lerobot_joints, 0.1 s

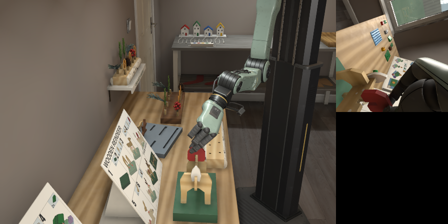R joints -28 11 93 -13 -53 -32, 661 249 227, 50 -32 -81, 62 78 7, 0, tips 19 44 148, 22 67 150, 8 54 76, -13 51 67. Torso joints 822. Base. Camera 1293 1110 834, -48 -78 -41, -85 53 -2
{"j1.pos": -28.2, "j2.pos": 11.3, "j3.pos": 93.4, "j4.pos": -12.8, "j5.pos": -53.0, "j6.pos": -31.8, "grip.pos": 0, "thumb_x.pos": 19.5, "thumb_y.pos": 44.4, "thumb_z.pos": 148.5, "index_x.pos": 21.7, "index_y.pos": 67.5, "index_z.pos": 150.3, "middle_x.pos": 8.4, "middle_y.pos": 54.2, "middle_z.pos": 75.7, "ring_x.pos": -13.4, "ring_y.pos": 51.4, "ring_z.pos": 67.1, "t1.pos": 822.0, "forward.pos": 0.0, "left.pos": 0.0, "turn_left.pos": 0.0}

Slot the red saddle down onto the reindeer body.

{"j1.pos": -28.3, "j2.pos": 11.2, "j3.pos": 93.0, "j4.pos": -12.9, "j5.pos": -52.8, "j6.pos": -31.8, "grip.pos": 0, "thumb_x.pos": 20.5, "thumb_y.pos": 53.7, "thumb_z.pos": 145.3, "index_x.pos": 22.7, "index_y.pos": 58.7, "index_z.pos": 147.3, "middle_x.pos": 8.4, "middle_y.pos": 53.7, "middle_z.pos": 75.8, "ring_x.pos": -13.4, "ring_y.pos": 51.4, "ring_z.pos": 67.0, "t1.pos": 822.0, "forward.pos": 0.1, "left.pos": 0.0, "turn_left.pos": 0.0}
